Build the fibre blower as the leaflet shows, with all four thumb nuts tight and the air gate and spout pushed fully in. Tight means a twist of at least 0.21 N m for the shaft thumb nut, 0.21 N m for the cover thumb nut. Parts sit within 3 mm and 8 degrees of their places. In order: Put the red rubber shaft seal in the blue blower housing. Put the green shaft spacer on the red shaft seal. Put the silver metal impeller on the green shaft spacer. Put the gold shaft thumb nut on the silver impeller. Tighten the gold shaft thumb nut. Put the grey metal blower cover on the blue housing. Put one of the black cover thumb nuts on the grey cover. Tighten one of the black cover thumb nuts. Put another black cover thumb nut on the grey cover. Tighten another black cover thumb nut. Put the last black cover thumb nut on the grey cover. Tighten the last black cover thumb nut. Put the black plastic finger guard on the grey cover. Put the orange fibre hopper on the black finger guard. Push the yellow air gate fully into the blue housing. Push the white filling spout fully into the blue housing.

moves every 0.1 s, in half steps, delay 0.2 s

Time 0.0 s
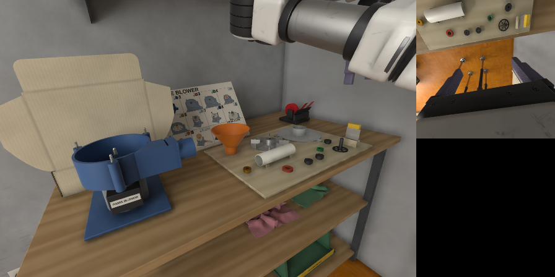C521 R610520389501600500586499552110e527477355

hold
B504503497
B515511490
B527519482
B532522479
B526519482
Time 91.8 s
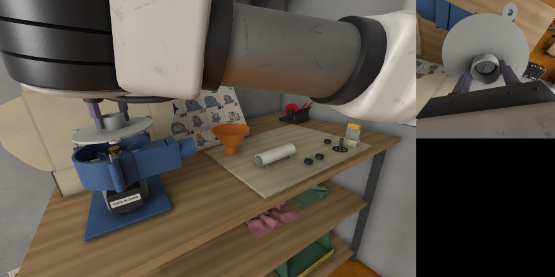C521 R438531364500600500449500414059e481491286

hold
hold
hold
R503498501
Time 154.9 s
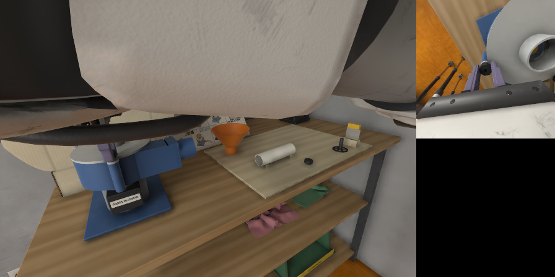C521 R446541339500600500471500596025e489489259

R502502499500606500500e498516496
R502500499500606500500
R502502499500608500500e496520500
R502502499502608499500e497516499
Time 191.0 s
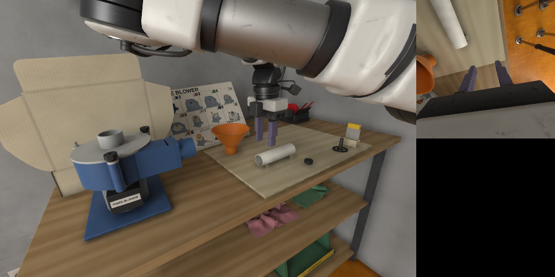C521 R542557378500600499545500411042e484480312

R595534538500476500500e542512611
R595536538502474499500e549516606
R589540537502474499500e554520598
R578546533500476500500e553526588
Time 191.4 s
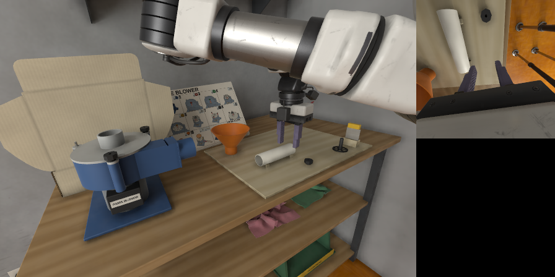C521 R563564386500600499561500421042e491484336

R567548528500478500500e547532572
R543540518502486499500e533524546
R520530508502492499500
R506514503
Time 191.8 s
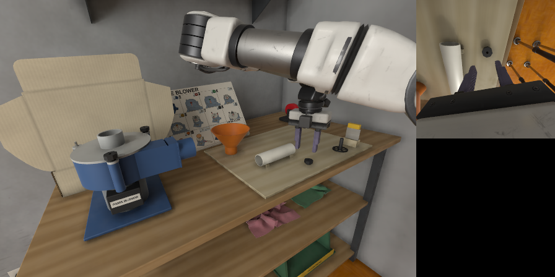C521 R580574394500600499574500433042e503489356

hold
R500500500
hold
hold
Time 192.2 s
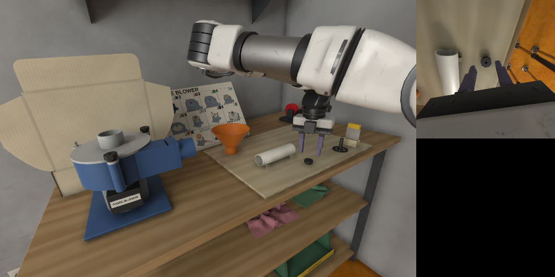C521 R583578395500600500577500436042e505491359

R502508499
R502516499
R502528499
R500536500500498500500
R500534500
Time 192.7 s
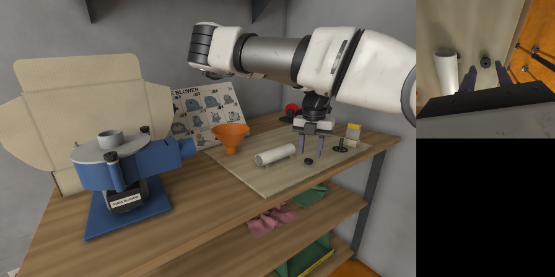C521 R583580395500600500577500436042e505492359

R500522500
R500510500
hold
R500500500
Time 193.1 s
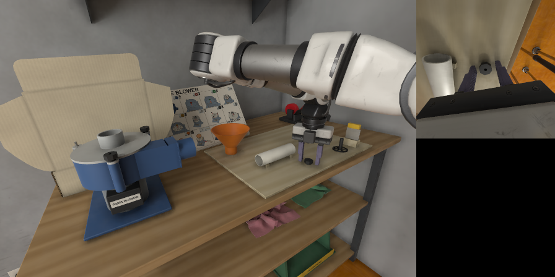C521 R583586394500600500577500436042e505497361

R500500500500500500460
R500500500500500500460
R500500500500500500460
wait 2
R500500500500500500472
hold
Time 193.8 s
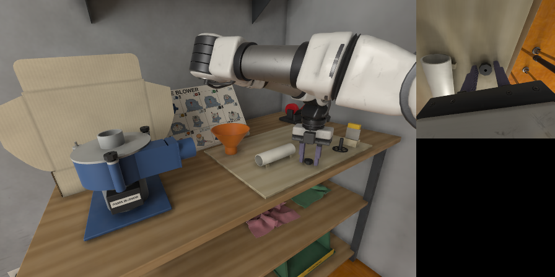C521 R583587395500600500577500436028e505497361

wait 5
R500486500e498486496
R497470499500498500500e502476495
R490446498500492500500e493464483
R478426496500484500500
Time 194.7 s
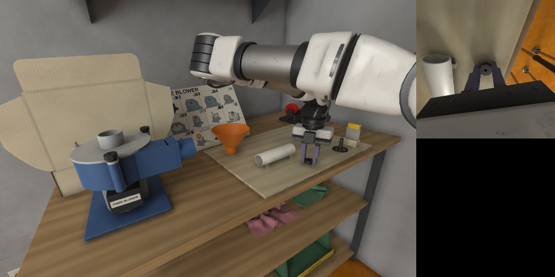C521 R583586395500600500577500436025e505496360

R455420492500478500500
R433426488498474501500
R416438486498472501500e454458416
R408448485500470500500e452472408
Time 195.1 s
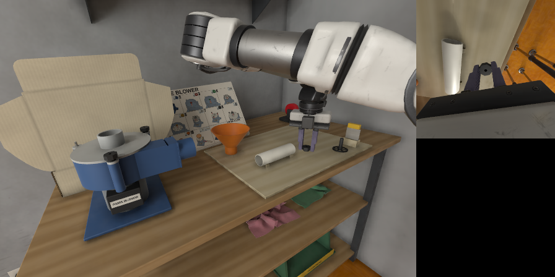C521 R578571394500600501583500445025e501487353

R403458483500470500500e445506404
R400466482498470501500e452516408
R399470483498472501500e463504409
R399470483500472500500e475492409
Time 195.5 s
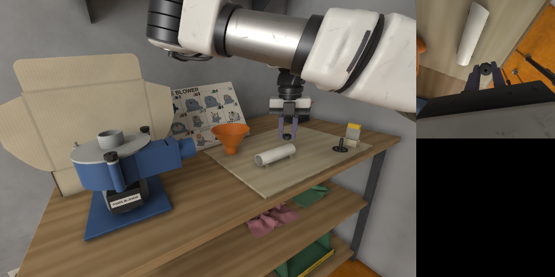C521 R559559390500600501593500464025e490483334

R399472483500472500500e481490413
R396472482498472501500e489488418
R397472484498472501500e492490425
R399472483501472502500e498490431
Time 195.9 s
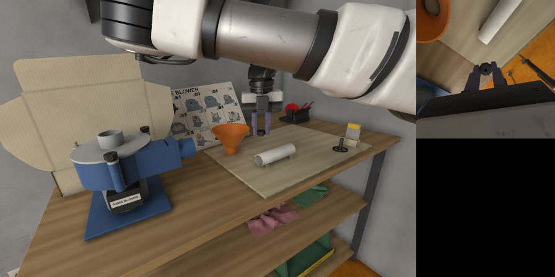C521 R536553387501600500599499485025e484482314

R399472483501472502500e499494437
R399472483500472500500e502492444
R399472483500472500500e504492452
R399472483498472501500e504494460
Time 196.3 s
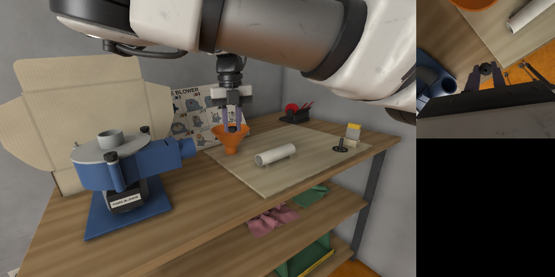C521 R514547383500600500600500507025e483481298

R399472483498472501500e504494469
R397472484500472500500e505492475
R397472484501472502500e505494479
R399472483499472503500e503494489
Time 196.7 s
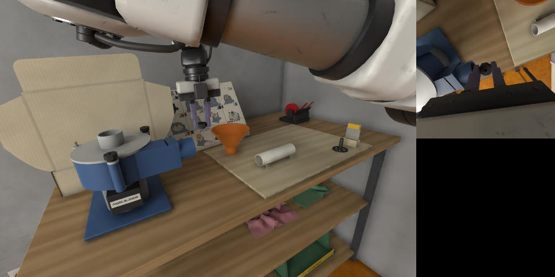C521 R492540379501600500596499527025e483480289

R399472483499470503500e503494496
R398472481500472500500e501496502
R398472481500472500500e499498507
R397472484501472502500e499496516
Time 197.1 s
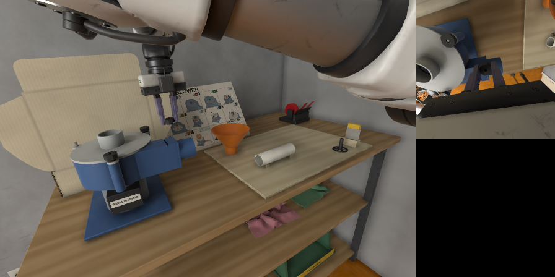C521 R469534375500600500588500548025e484478286

R398472486499472503500e500498525
R399472483498472501500e497502533
R397474484500472500500e497500542
R397478484501470502500
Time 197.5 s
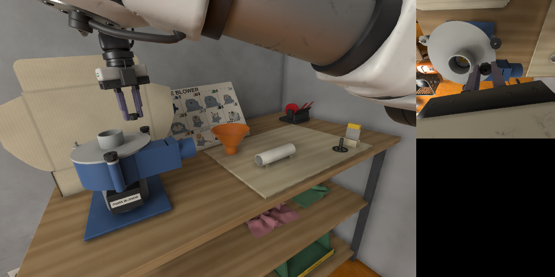C521 R447528371501600500576500565025e484478290

R395484485499468503500
R396496487499470503500
R413520489499470503500
R435540491499474503500
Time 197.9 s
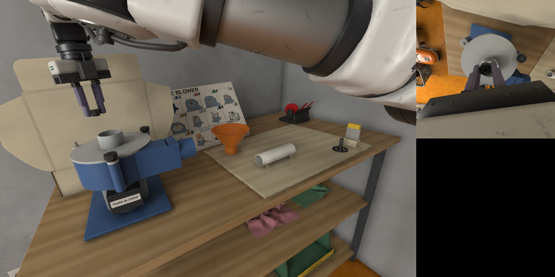C521 R424523367501600500559499580025e483480301

R463544494499484503500
R487536500499492503500
R499520503
R501506502500500500500
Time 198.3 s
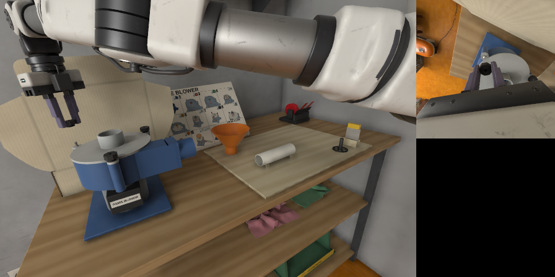C521 R410529365500600500544500590025e482487314

hold
hold
R500512500
R500524500
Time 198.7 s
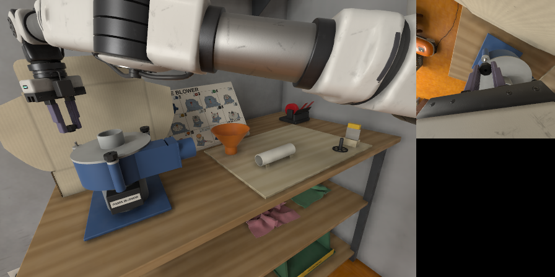C521 R410531365500600500543500590025e482488313

R500528500e497506490
R500524500e498502492
R500516500
R499510498
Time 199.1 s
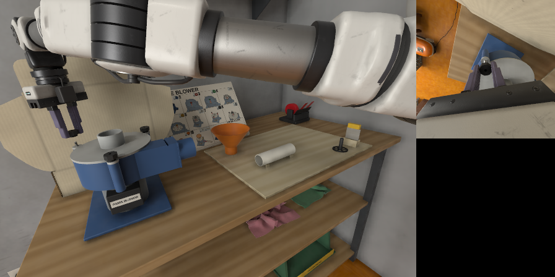C521 R410536365500600500543500590025e481489312

R500508500
R500508500
R500510500
R500512500
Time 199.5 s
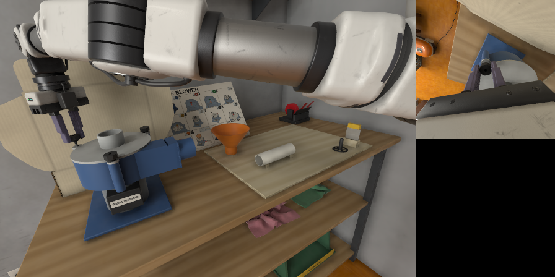C521 R410538365500600500543500590025e481490311

R500512500
R500510500
hold
hold
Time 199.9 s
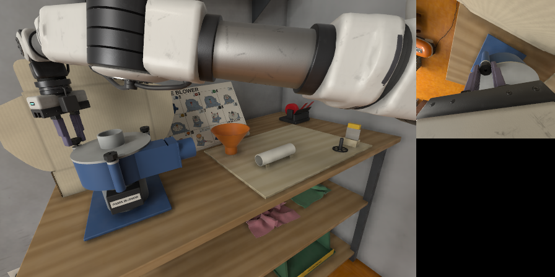C521 R409541365500600500543500590025e481491310

R500504500502546499500
R500504500502590499500
R500504500502608499500e499502498
R500504500502610499500
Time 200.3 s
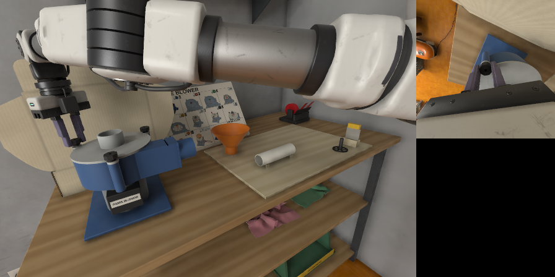C521 R409541365500600500554500584025e481491310

R500504500502612499500
R500504500501612497500
R500504500501610497500e500502504
R498504501502610499500
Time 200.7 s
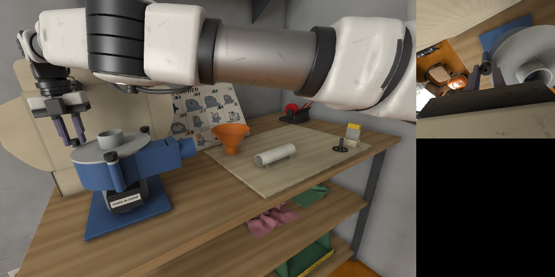C521 R410541365499600500598501519025e481492310

R498504501502610499500
R498504501502610499500e497504504
R498504501502610499500
R498504501502610499500
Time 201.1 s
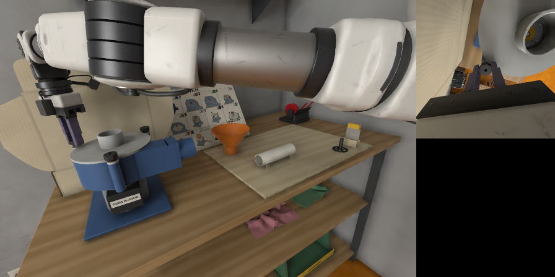C521 R410541365500600500581500441025e480493310

R496504502502610499500e500502504
R496504502502604499500
R496504502500566500500
R496504502500524500500
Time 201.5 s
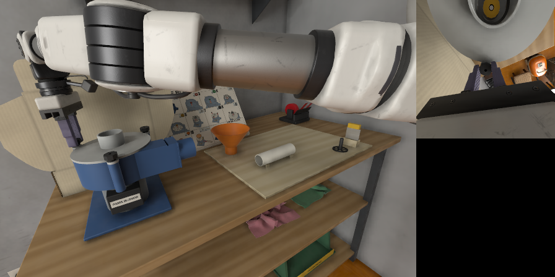C521 R410541365500600500512500401025e480493310

hold
hold
R497504504500500500510
R497504504500500500509
hold
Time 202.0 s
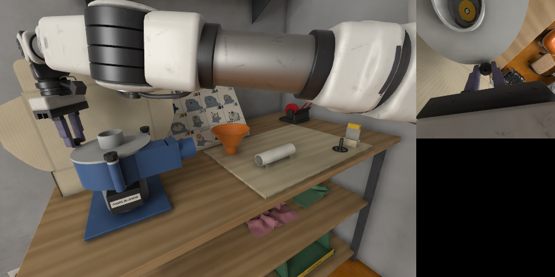C521 R410541365500600500483500401025e480494310

hold
R500500500500492500500
R501498497500456500500
R499498498500418500500
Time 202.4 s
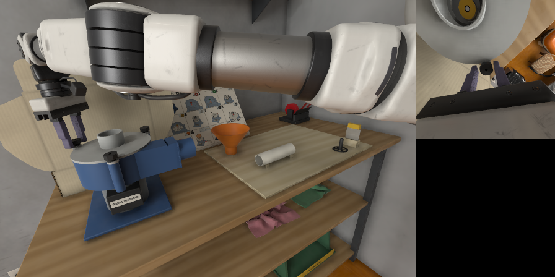C521 R409542366500600500483500401034e480494310

R500500500500400500500e500494500
R501500502500396500500
R500500500498394501500
R500502500498394501500e502496499
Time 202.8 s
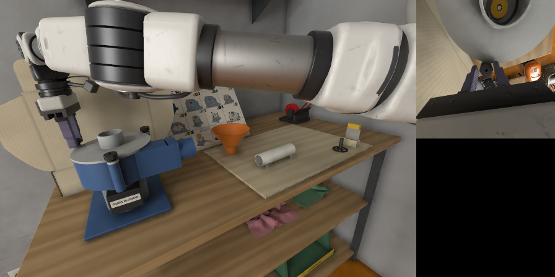C521 R409542365500600500542500409034e480494310

R500500500500396500500
R500498500500396500500
R502500499500396500500e498496501
R501502502500396500500
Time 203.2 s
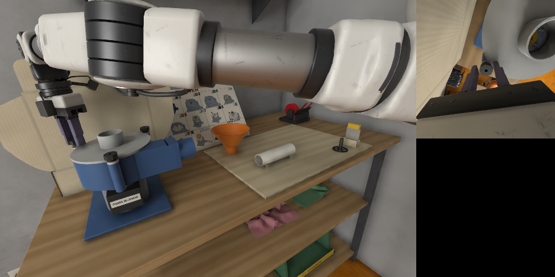C521 R409541365500600500594500466034e480493310

R500500500498394501500
R502500499497394499500e502494504
R502500499500396500500
R500498500500396500500
